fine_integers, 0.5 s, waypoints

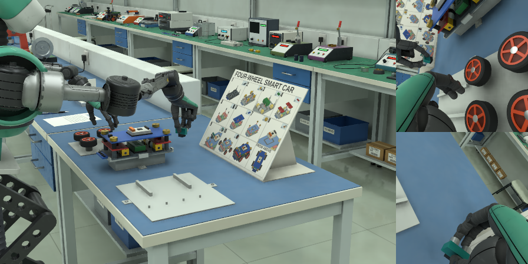R 661 97 67, 0 0 -100, 85 53 0, 17, tips 15 32 123, 24 64 125, 6 63 125, -10 41 57, -22 41 52. L 440 296 66, 30 15 -94, -47 88 -1, 84, tips 15 3 124, 24 -96 125, 6 -96 126, -10 -40 66, -22 -39 59. Base. Camera -136 -1624 583, 43 86 -27, 89 -45 -1
66147,9689,6688,-15239,-27470,-30,1672,1521,3162,12347,2366,6384,12465,605,6283,12483,-991,4144,5689,-2162,4092,5151,43990,29648,6583,-6827,27168,1101,8370,1499,278,12447,2381,-9593,12529,650,-9591,12550,-1006,-4010,6634,-2166,-3871,5945,0,0,0

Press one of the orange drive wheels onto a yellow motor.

60496,7856,13726,-5790,-30905,83,221,1640,4567,11899,2273,5679,12268,563,5608,12200,-997,4202,5631,-2143,4141,5097,43994,29633,6589,-6827,27167,1109,8359,1504,268,12450,2379,-9612,12526,647,-9610,12550,-1012,-4016,6600,-2141,-3869,5956,3,14,-2
